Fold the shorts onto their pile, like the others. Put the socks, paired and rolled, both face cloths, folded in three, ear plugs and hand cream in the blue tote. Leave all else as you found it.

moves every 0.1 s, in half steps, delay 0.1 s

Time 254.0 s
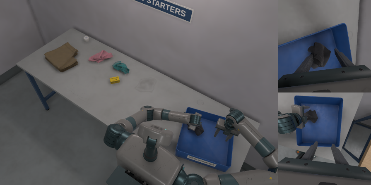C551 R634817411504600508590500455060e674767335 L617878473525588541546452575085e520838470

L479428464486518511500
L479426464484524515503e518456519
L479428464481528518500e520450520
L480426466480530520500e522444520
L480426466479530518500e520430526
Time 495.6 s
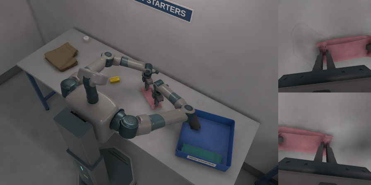C551 R544890525500600500539500408012e583809451 L525890569501600500539500408012e442800571

R499450499500496500500 L496450499499498501500
R499446499500492500500 L493446496499494501500
R500448497500488500500 L487448493499490501500
R503452497500488500500 L485452490500488500500
R504458499499488501500 L485458490500488500500
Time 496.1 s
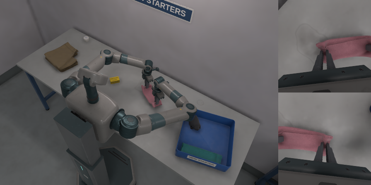C551 R544880525500600500543500410012e584804450 L524881569500600499542500409012e441796573

R504468499 L487468490
R501480499500494500500 L490482493500494500500
Le503490500
L496496499
hold
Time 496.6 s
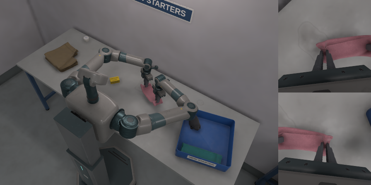C551 R545876525500600500547500412012e585801450 L523876567500600500546500411012e439792574

hold
hold
R501488499500492500500 L492486494500494500500
R506474500500486500500 L486474491500486500500
R510458501500478500500 L479458484500478500500
R511448503499474499500 L472448480500472500500
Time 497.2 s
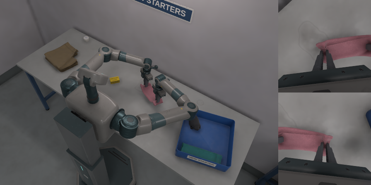C551 R546874525500600500549500413011e586800450 L522874567500600500548500413012e438790575

R511446503499470499500 L470444476500470500500
R513446504499468499500 L468444476500468500500
R511450506500468500500 L471450473499468501500
R511454509500468500500 L472454471499466501500
R508458509500468500500 L473458470499466501500
